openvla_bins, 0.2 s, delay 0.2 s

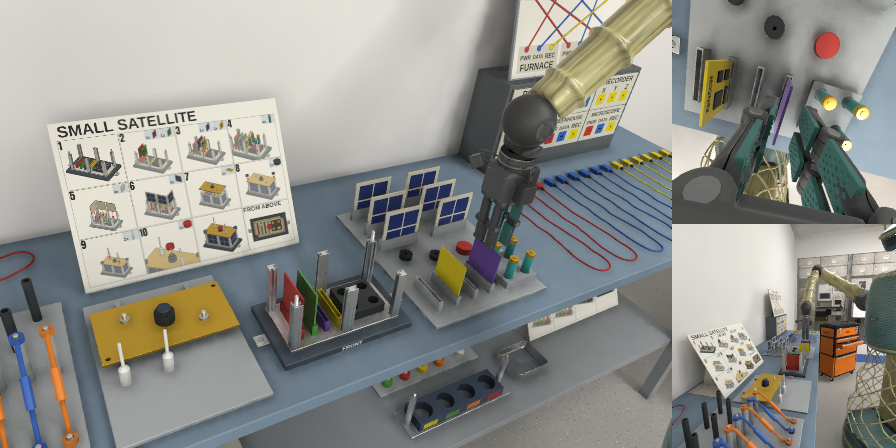R 296 17 1049, -9 81 57, 88 -21 44, 24. Camera 1518, 9 -81 -57

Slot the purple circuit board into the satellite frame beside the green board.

127 135 133 128 128 128 55
